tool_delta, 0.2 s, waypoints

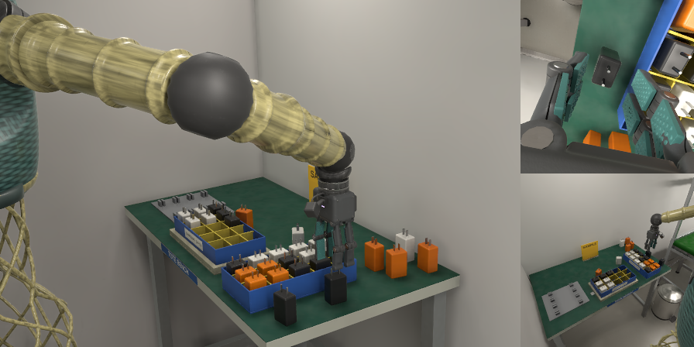R 129 563 1216, -1 100 0, -48 0 88, 51. Base. Camera 674, -2 29 96, 100 5 0

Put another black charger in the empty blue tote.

R500500500500500500500
